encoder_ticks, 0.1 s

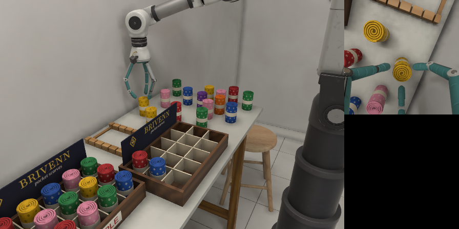R joints 80 24 -105 47 -84 70 -147, 679 -168 95, 0 0 -100, 98 -18 0, 54, tips 0 -33 199, 28 17 199, -29 16 199. Torso joints 485. Base. Camera 28 640 531, 48 -75 -46, -85 -53 -2
2964,2317,854,2578,1097,2846,379,54,0,-33,199,28,17,199,-29,16,199,485,0,0,2048

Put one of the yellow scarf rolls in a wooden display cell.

2941,2308,855,2550,1097,2830,368,54,0,-34,199,28,16,199,-28,16,199,485,0,0,2048
